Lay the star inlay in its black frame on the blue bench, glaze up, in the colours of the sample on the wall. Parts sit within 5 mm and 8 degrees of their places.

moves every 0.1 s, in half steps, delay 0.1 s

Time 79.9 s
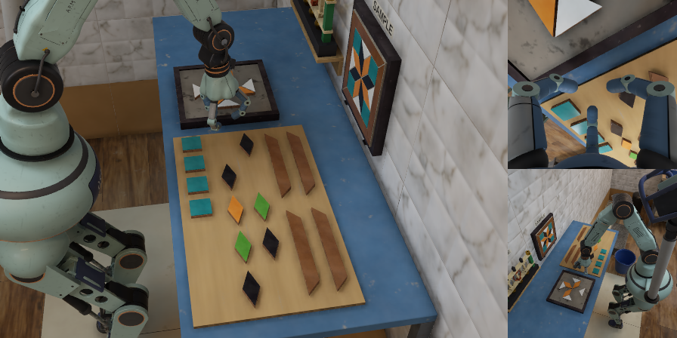C544 R488740544506600499570495428046t500469632i527515633m473516633e443604525

R513500413498464505500
R513500413498464505500
R514500415498464505500
R512500415499464507500
R512500415499464507500
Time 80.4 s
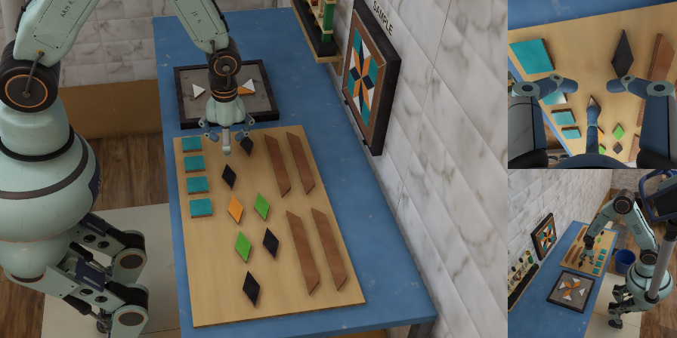C544 R491740520502600499590498456046t500469632i527515633m473516633e446604514

R514500415498464505500
R514500415500464504500
R514500415501464506500
R514502415499464507500
R514510419499466507500
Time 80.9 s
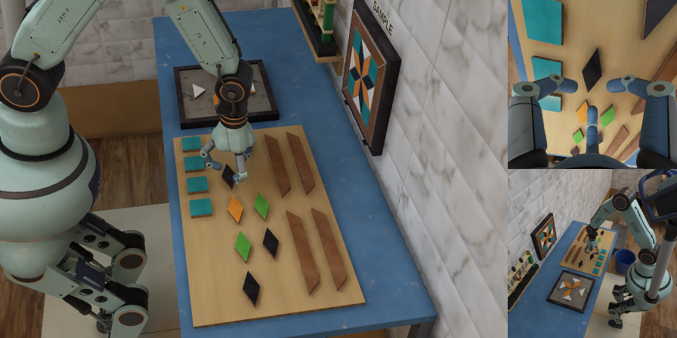C544 R494740497496600500599504488046t500469632i527515633m473516633e449606504

R511518427501468506500
R508522439500474504500
R507520453499480503500
R505514472499488503500
R502510486
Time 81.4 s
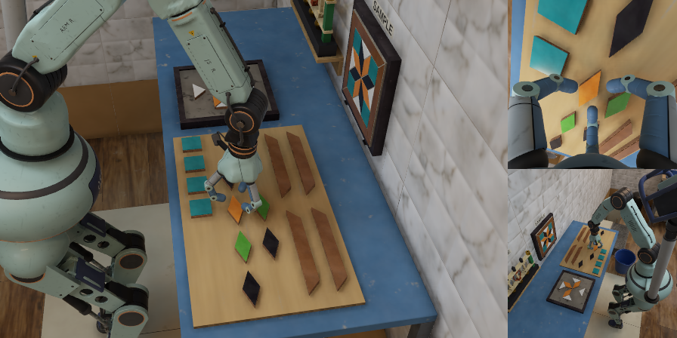C544 R497744478491600498599509514046t500469632i527515633m473516633e455612495

R502504495500498500500
hold
hold
hold
hold
R500516500
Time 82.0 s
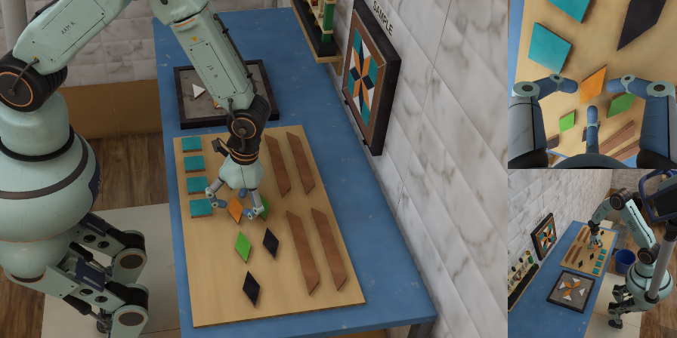C544 R497746476490600498598510517046t500469632i527515633m473516633e456613494

R498528501
R500522500
hold
hold
hold
Rt500511500i489494500m510494500
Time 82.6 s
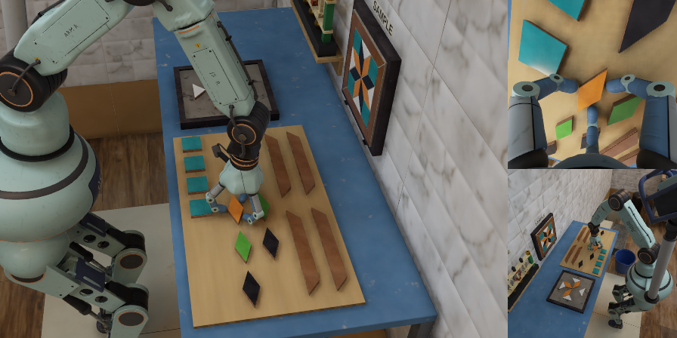C544 R497750476490600498598510517046t500469632i527515633m473516633e458615494

hold
Rt500511500i489494500m511494500
Rt500500499i498498498m501499498
Rt500502497i496496495m503497496
Rt500504496i494494493m505495494
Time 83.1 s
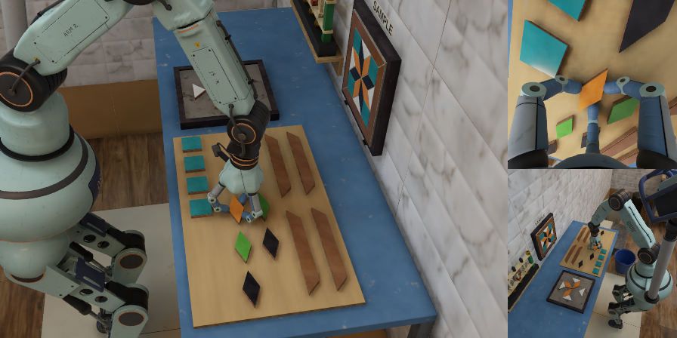C544 R497749476490600498598510517035t500474634i521514635m478514635e458615494

hold
Ri496495496
Ri497495498m503496498
hold
hold
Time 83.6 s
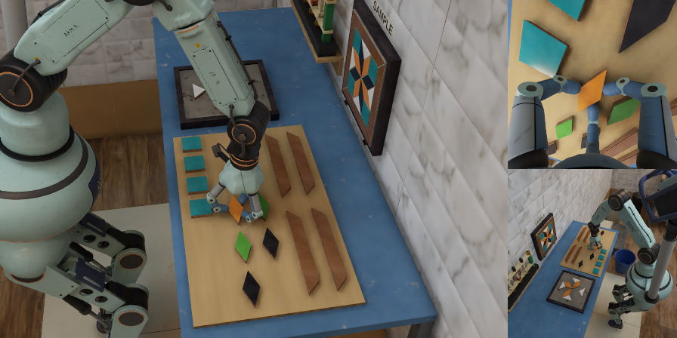C544 R497749476490600498598510517034t500473632i520513632m479513632e458615494

R500492500
R499482503
R496474520500494500500m502495498
R491470539500488500500
R489468562500482500500
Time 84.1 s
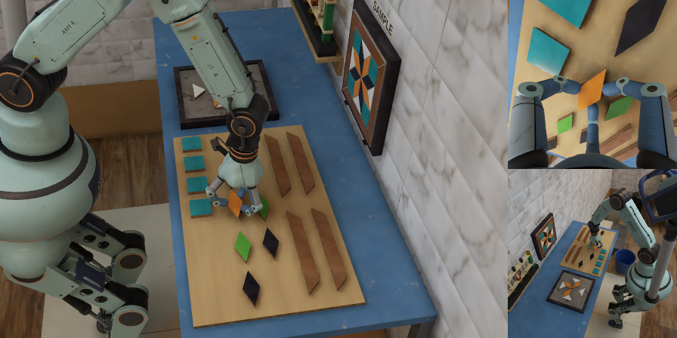C544 R497745479490600498598510520034t500473633i520513632m479513632e456613495

R484470582500476500500
R483478593500474500500t500506497i498495498m502495498
R481488599500472500500
R480494597500472500500
R481498599501472502500
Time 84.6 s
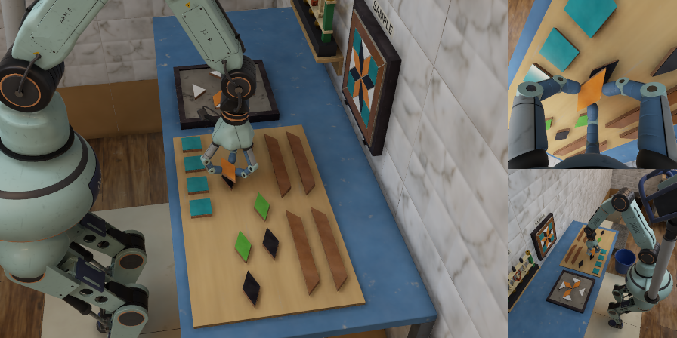C544 R493740503492600495590510542034t500473633i520512632m479513632e449606507

R481500599501472502500
R481500599502472499500
R481500599502472499500i499494498m501495498
R482500596503472501500
R481500599503472501500
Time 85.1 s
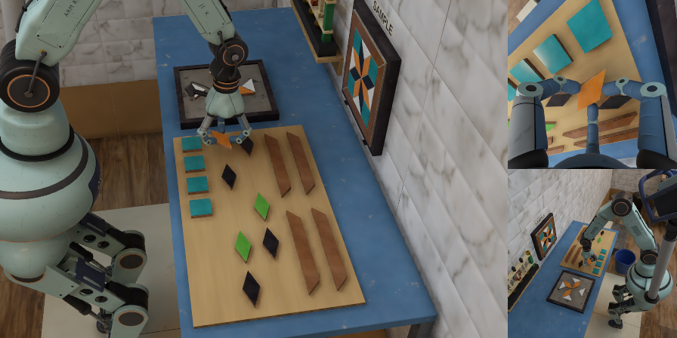C544 R488739529493599492576510564034t500473633i520512632m479513632e446605519

R480500597501472502500
R481500599500470500500
R481500599502472499500
R480500597503472501500
R481500599503472501500
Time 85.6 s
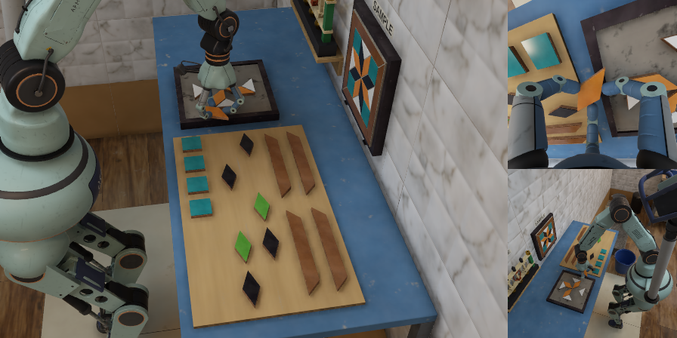C544 R482739556495599491556510582034t500472633i521512632m479512632e444606532

R481502599500472500500
R482502596500472500500
R482502592503474501500
R483504584503476501500
R487510568500480500500
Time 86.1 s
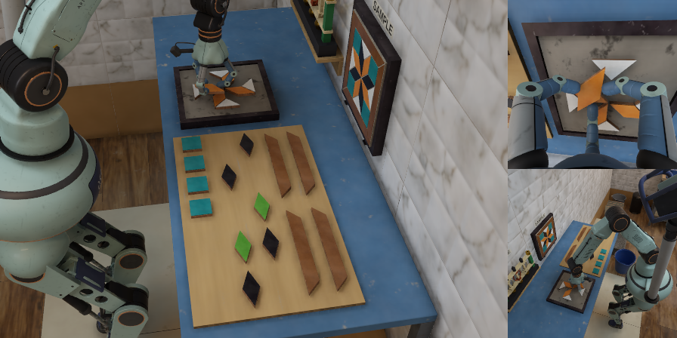C544 R477740582497599490534510594034t500472633i521512632m479512632e442611545

R489516553500484500500
R493514534502490499500
R497510517
R499504507503498501500t500507495i499496498m501495499
hold
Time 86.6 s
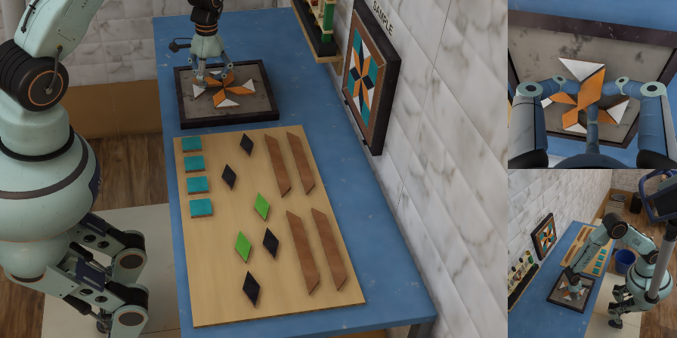C544 R475743593499599490524510597034t500472633i521512632m479512632e442616553

R502500499500500500500
hold
hold
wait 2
R500510500
R500520500
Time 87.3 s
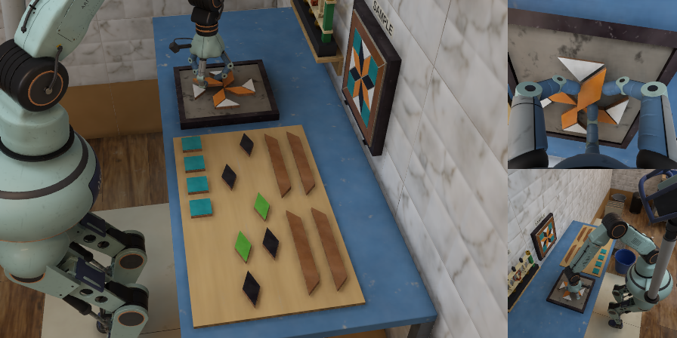C544 R476743593499600490523510597035t500473632i521512632m479512632e442616553

R500516500
hold
hold
Rt500505498i499497499m501496499
Rt500502500i500499500m500499500
Rt500499500i501501500m499501500
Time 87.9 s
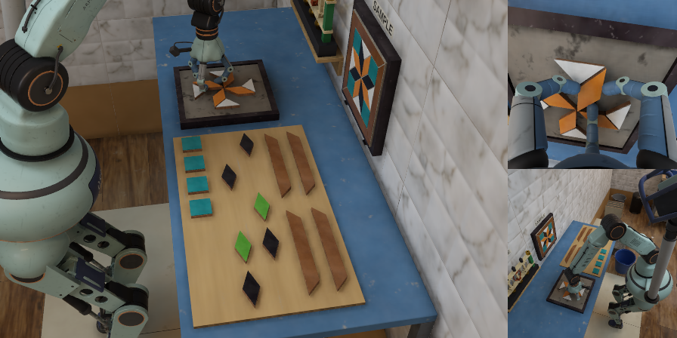C544 R476746593499600490523510597035t500473632i521512632m479512632e443618554

Rt500497500i503502500m497502500
Rt500494500i505503500m495503500
Rt500496500i505503500m495503500
hold
hold
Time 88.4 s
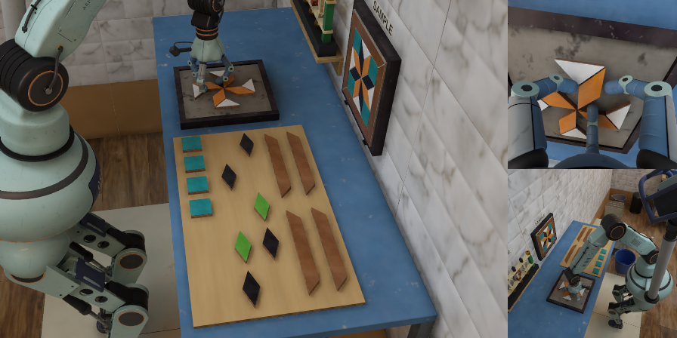C544 R476746593499600490523510597044t500468632i525514632m475515632e443618554

R500498500i501501500
R500490500
R501482497
R500476480500494500500
R496476458501486502500
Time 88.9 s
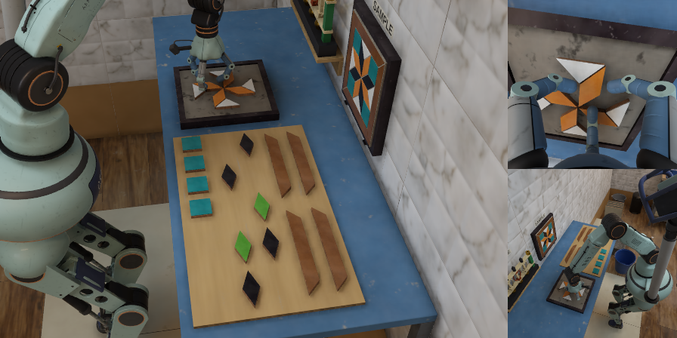C544 R476744593499600490523510597047t500468632i527516632m473516632e442616553

R493484431503478501500
R491496412503472501500
R489500402503466501500
R488498396503464503500
R488498391503464503500
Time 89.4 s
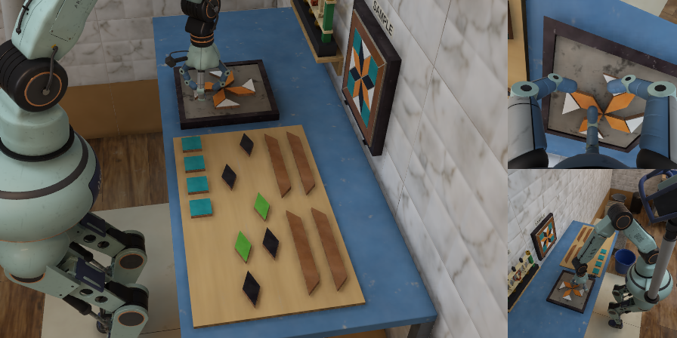C544 R474741574500600492501508600047t500468632i527516632m473516632e440608542

R489500393503464501500
R489500393503464501500
R490500395503464501500
R489500393503464501500
R489500393503464501500
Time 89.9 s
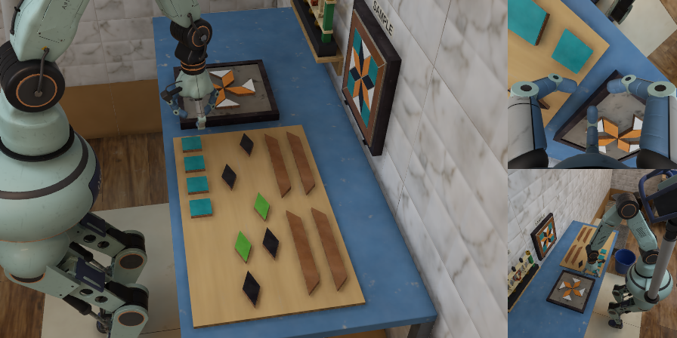C544 R471741545500600496468504595047t500468632i527516632m473516632e438600526

R490502401502466499500
R490508410502468499500
R493514426502474499500
R494516443500480500500
R496514462500486500500
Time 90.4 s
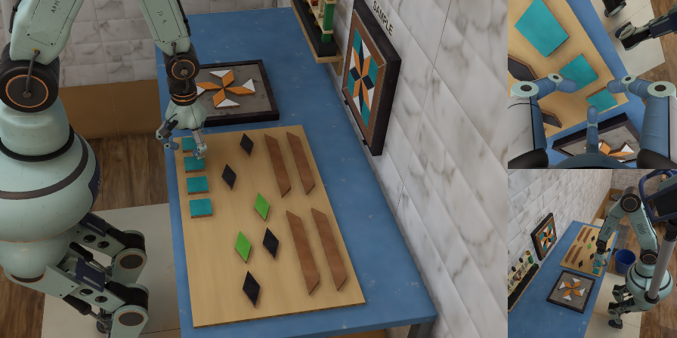C544 R468742519501600500442501581047t500468632i527516632m473516632e437598514

R498510481
R500506491
R501502497498498501500
R500500500
R500500500500500500500
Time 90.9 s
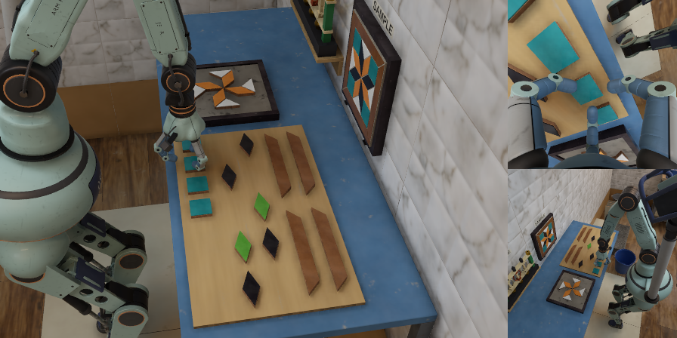C544 R467745514501600500436501577047t500468632i527516632m473516632e440600512

R500500500
hold
hold
R500502500t500497505i505503506m495503506
R502504499t500495506
R502508499m496502505
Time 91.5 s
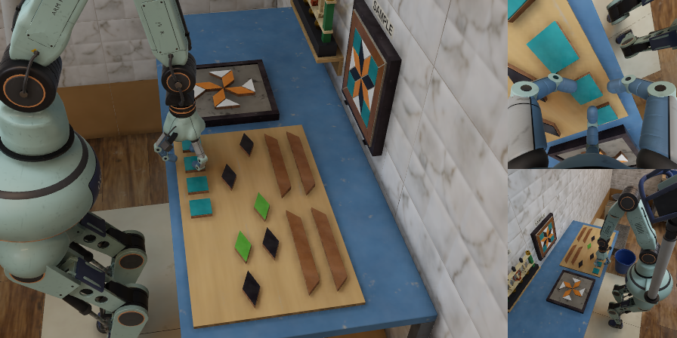C544 R467745514501600500436501577049t500467633i528516633m472516633e440600512

R500512500
R500516500
R500516500
hold
hold
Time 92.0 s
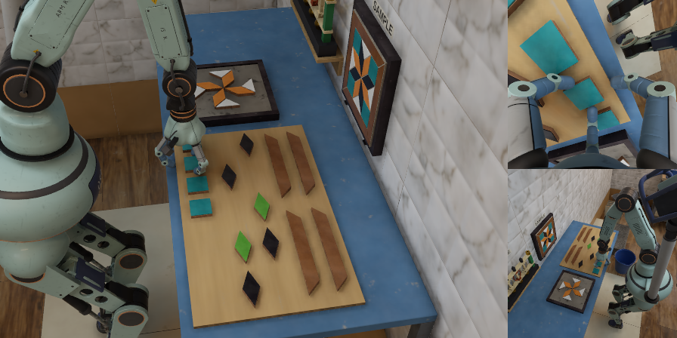C544 R467748514501600500436501577058t500463638i532519638m468519638e444602512

R500500500
hold
R500502500t500502498i495497494m504497494
Rt500505494
R500504500t500505495m504498495
Rt500501500i496498499m499501502
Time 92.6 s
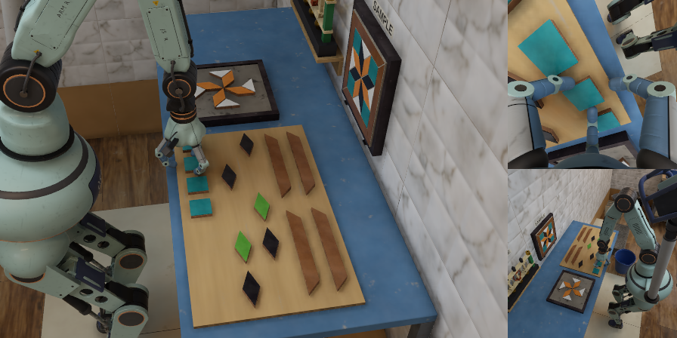C544 R467749514501600500436501577052t500464636i528517634m471517634e444602512

Rt500500504i498499500m504497500
Rt500504502i495497498m507495497
Rt500508498i493495496m511492494
Rt500509497i493496497m510493495
Rt500510495i493496497m510491494
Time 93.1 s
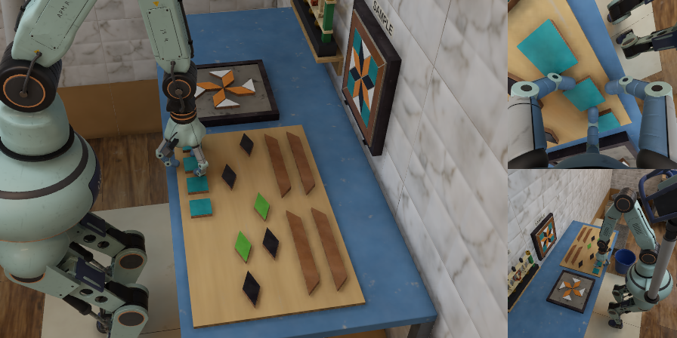C544 R467749514501600500436501577047t500465637i523513631m473518634e444603512

R500498500t500510494
R500490500i498499499m508489494
R499480503m508488495
R499474518
R503472536m507486494
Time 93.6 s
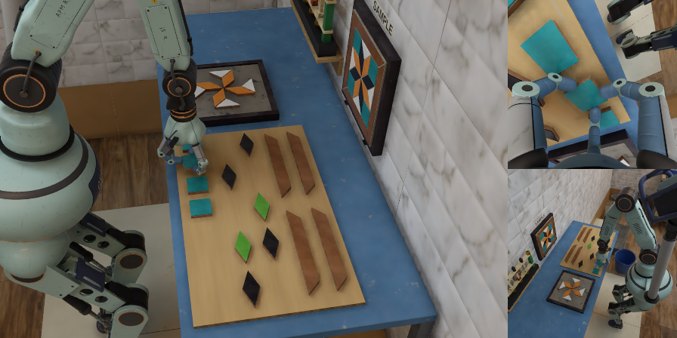C544 R467747514501600500436501577041t500466635i517510628m475520633e442601512

R504470557
R505470574
R504478586
R505488592
R505494592
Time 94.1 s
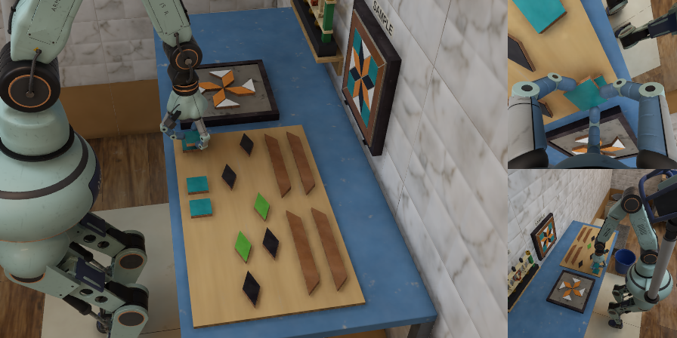C544 R468740530501600500436501577041t500466635i517510628m474519633e435597519

R504498591
R505500592
R504502591
R504506586t500509496m507486494
R504510577
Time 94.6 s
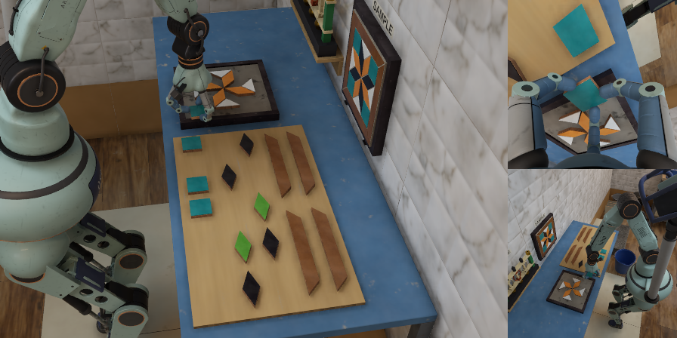C544 R470739555501600499436501577041t500466635i517510628m474519633e436600529

R502512563
R503514549
R501514530m506486494
R500512515
R501506506
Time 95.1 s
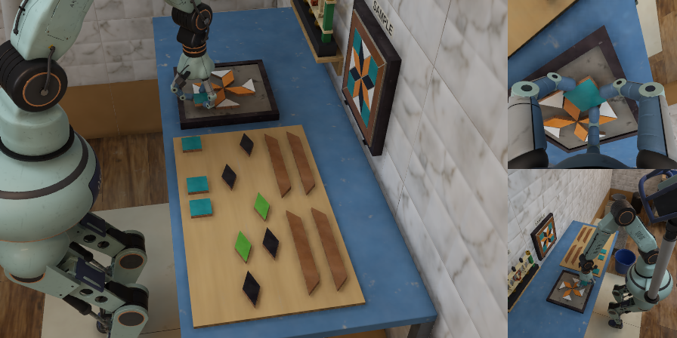C544 R470742571501600500436501577042t500465635i517510628m474518633e439605538

hold
R500498500502500499500
hold
R500500500
hold
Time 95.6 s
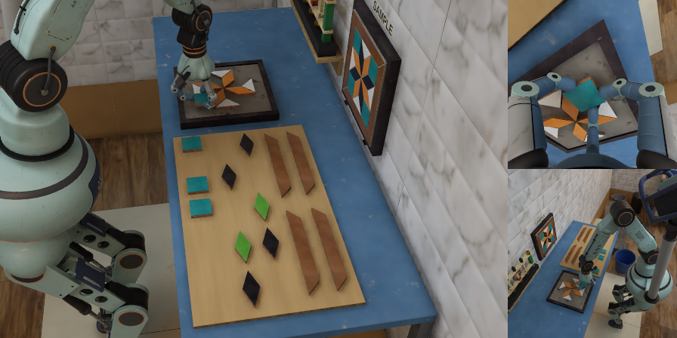C544 R470743572501600501436500577042t500465635i517510628m472518634e439606539

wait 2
R502502499
R502508499500502500500
R502516499
R500520500
R500514500
hold
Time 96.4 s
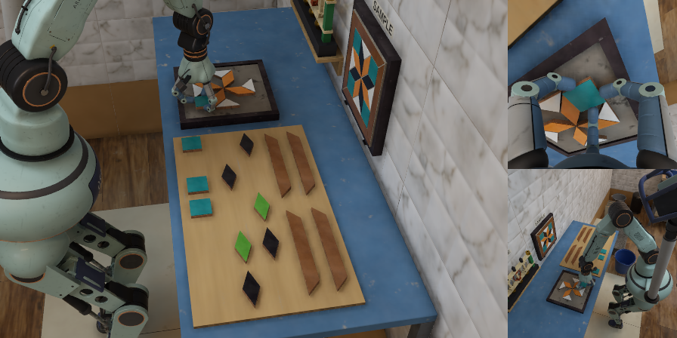C544 R471746572501600501437500578042t500465635i517510628m472518634e441608540

hold
hold
Rt500505498m505494498
R500498500t500500501m501500500
Rt500497503i502501500m498501503
R500496500t500495505i504502500m496502505
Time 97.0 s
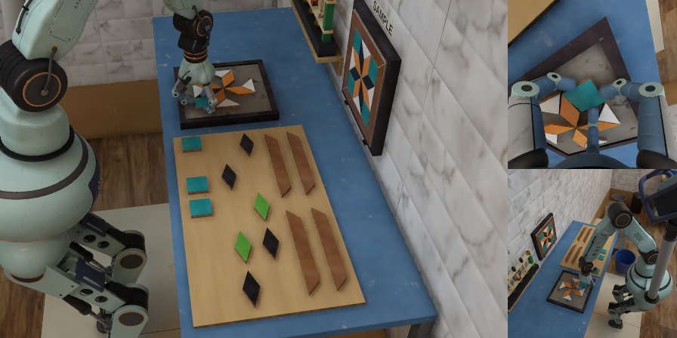C544 R471746572501600501437500578043t500465636i517510628m472518634e441608541

R500490500t500491508i512507510m492504510
R501484497t500496504i513508511m494502507
R501478482500506500500t500501500i512507510m498500502
R502474462500512500500
R508472439500520500500i504502502
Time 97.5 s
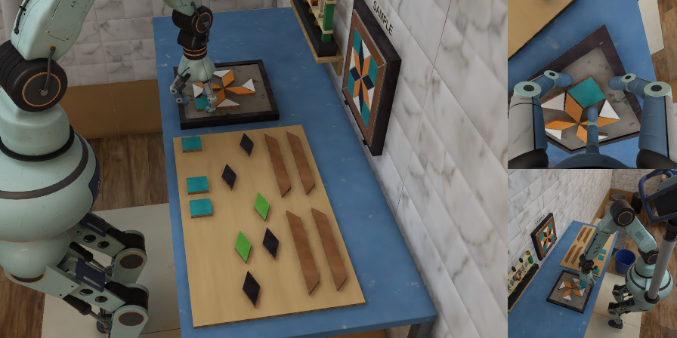C544 R471742569501600501439500580062t500460642i531518639m465521642e439606538

R510476421500526500500m501499499
R509486408500530500500
R509494404498532501500
R512498405498530501500
R512500405498530501500
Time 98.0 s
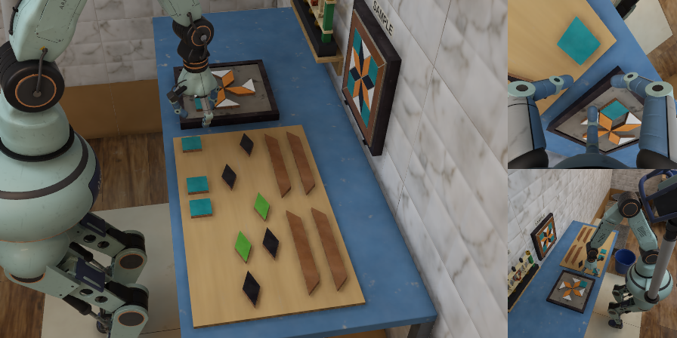C544 R473738546501600501462500592061t500461641i533519641m466520641e436600526

R511500403498532501500
R510500401498532501500
R512500405499530498500
R512500405499530498500
R509500404498530501500
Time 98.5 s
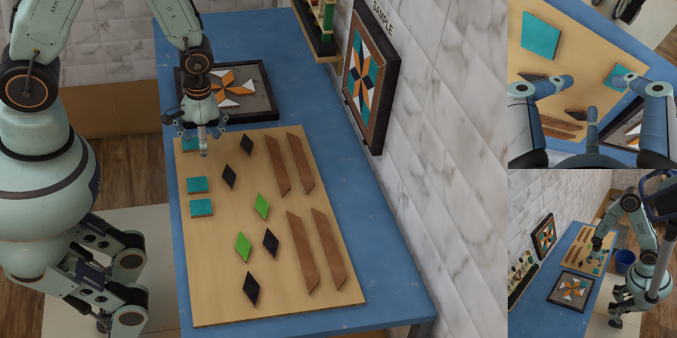C544 R476738520502600501490499599062t500461641i533519641m466520641e437598515

R510500401498532501500
R511502403498532501500
R510506405498530501500
R512512409498528501500
R511518418497526499500
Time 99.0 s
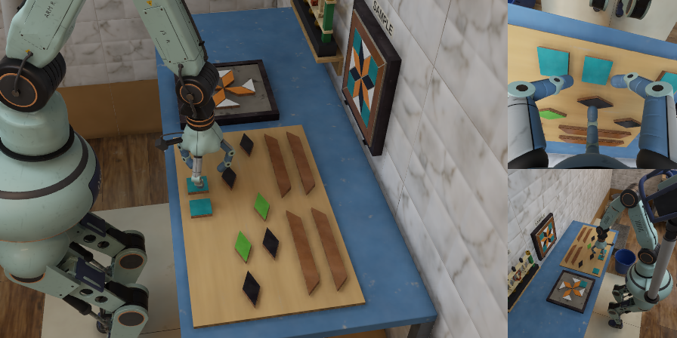C544 R479739493501600501519499598062t500461641i533519641m466520641e439599504

R507520433497522499500
R505520447498518501500
R504516465498512501500
R503510483
R501506493
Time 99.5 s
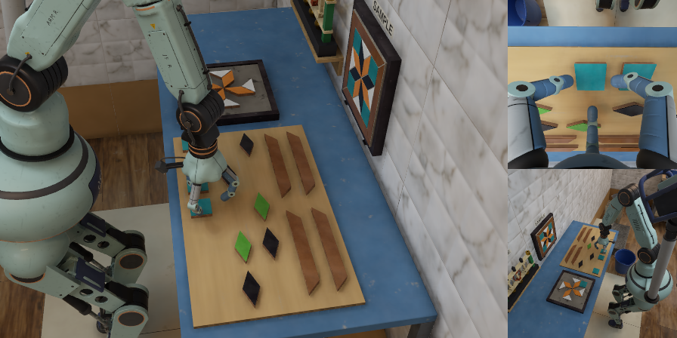C544 R480743479501600500535500594062t500461641i533519641m466520641e445603495

R499502498
hold
hold
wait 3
R500502500t500502500i499499500m501499500
R500508500t500505499i495497499m506497499
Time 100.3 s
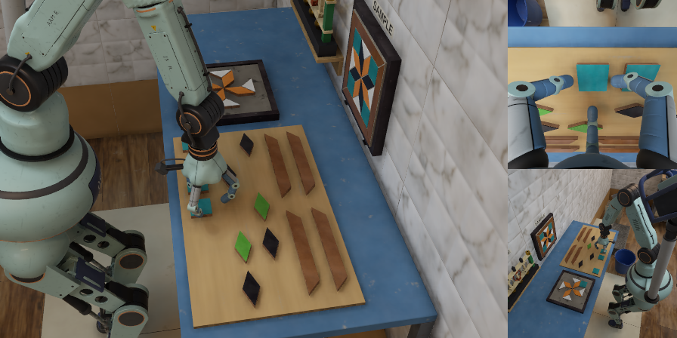C544 R480744478501600499535500594062t500461641i533519641m466520641e445604495

R501518502t500502499i499499500m501499500
R501526502t500504499i495497499m505497499
R500520500t500506498i492496497m508495497
Rt500508498i490494496m510494496
hold
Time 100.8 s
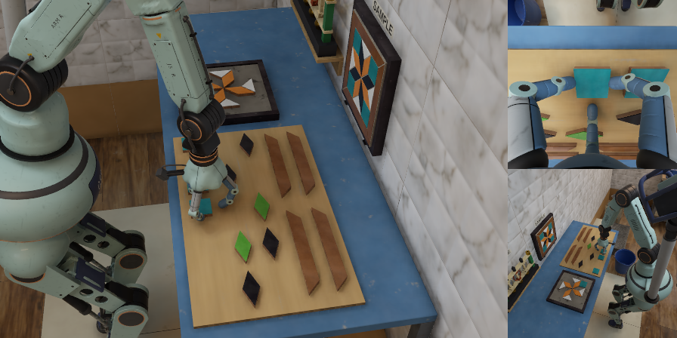C544 R480748478501600500535500594050t500465639i529518640m474515639e448606494

Rt500506497i493493496m503498498
Rt500505497i495493497m500500499
R500502500t500506497i495492496m500500499
R500502500t500508496i492490489m504498492
Rt500511491
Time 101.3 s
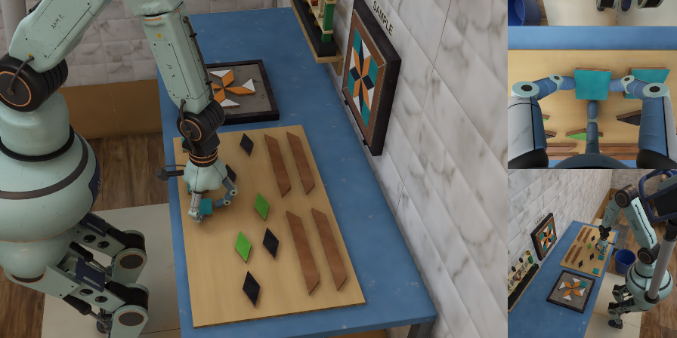C544 R480749478501600500535500594045t500465639i526518638m479512636e449607494

Rt500512490i492490491
Rt500511492i493489494
hold
hold
R500490500
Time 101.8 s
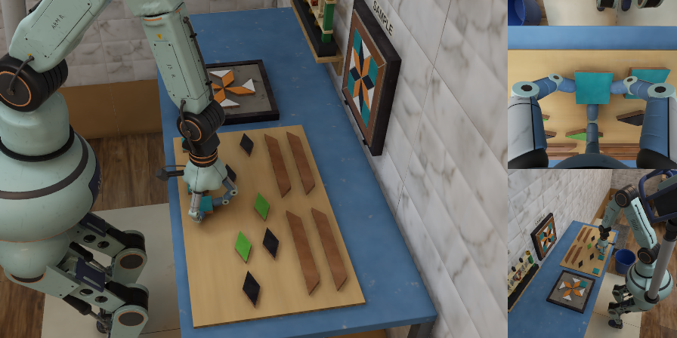C544 R480749478501600500535500594041t500468633i527520634m483510628e449607494

R501480502
R502474519
R505472540
R512470565
R516472583501500502500t500508497i493487495
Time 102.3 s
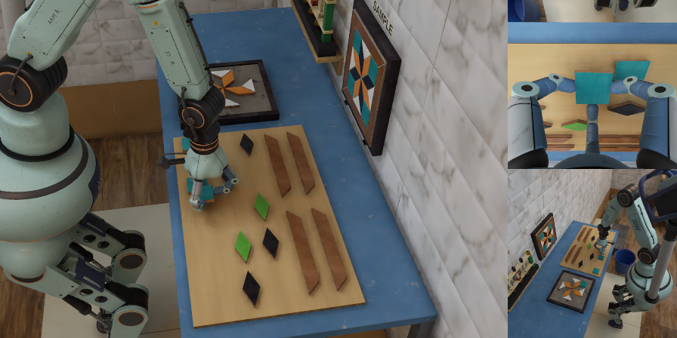C544 R481743484501600499535500594041t500468633i527520634m483510628e445603497

R516480594501498502500
R516490598501498502500
R517496600501498502500
R516500598
R517500600501498502500
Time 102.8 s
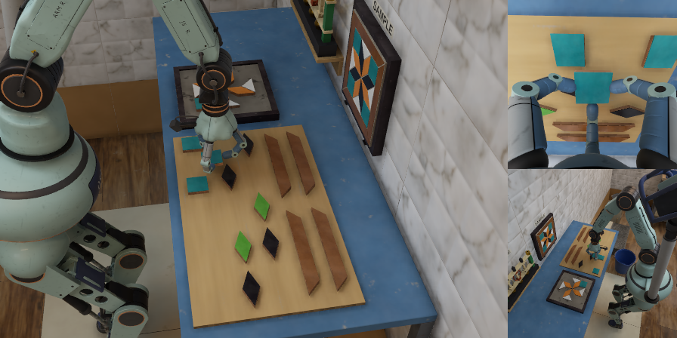C544 R486739510499600499533501594041t500467633i527519634m483510628e443601509

R518500602
R517502600501498502500
R517502600i493487494m499500500
R519500599501498502500
R517500600
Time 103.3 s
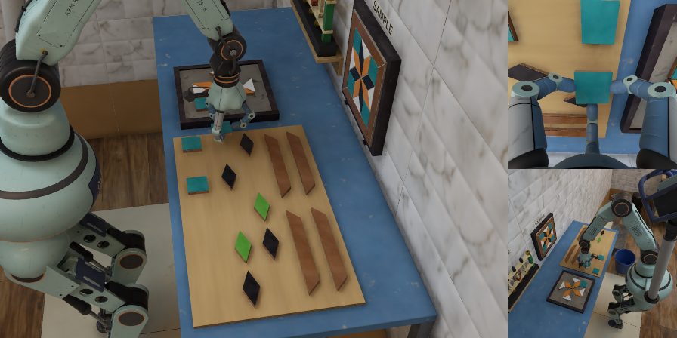C544 R490739537498600498532502595042t500467633i528519634m482510628e445605521

R517500600503498501500
R517500600503498501500
R518500602501498502500
R517500600501498502500
R516500598
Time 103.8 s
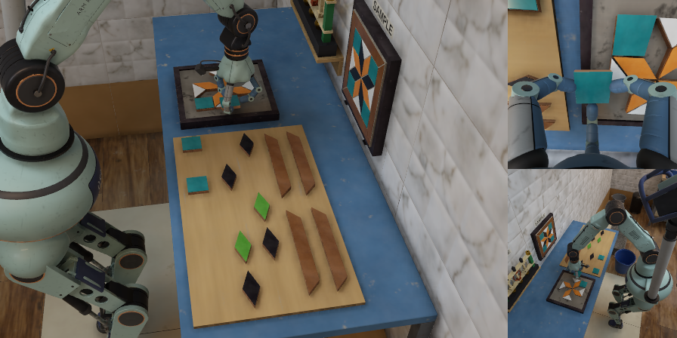C544 R495739565496600498531503595042t500467633i528519634m482510628e449611534

R517500600503498501500
R517502600501498502500
R519502599501498502500
R516504594
R515508586
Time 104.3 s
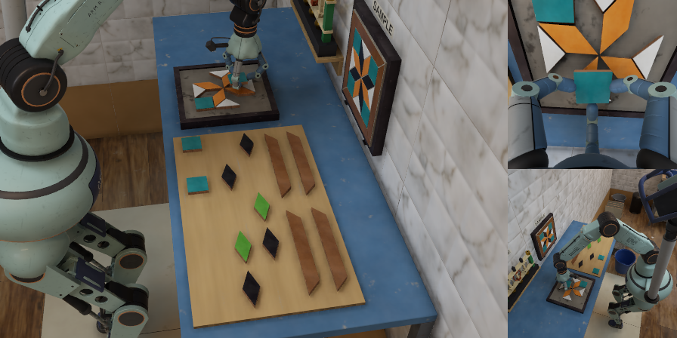C544 R500739592495600498529503596042t500467633i528519634m482510628e452621548

R512514569503498501500
R509516553
R505514535
R502510519500500500500
hold
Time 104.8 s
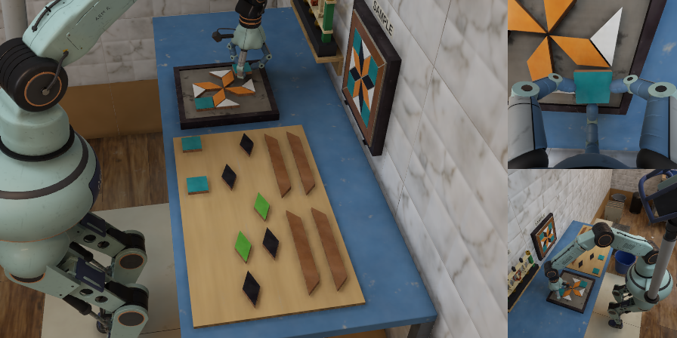C544 R502743607494600499528503596042t500467633i528519634m482510628e454632557

R501502502
hold
hold
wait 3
R501502497500506500500
R502508495500512500500
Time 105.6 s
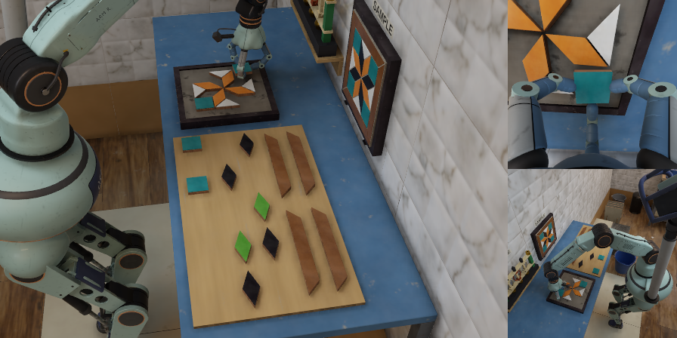C544 R502743607494600499529503596042t500467633i528519634m482510628e454634558

R500514496500510500500
R499518498
R500512500
hold
Rt500509496i493487495
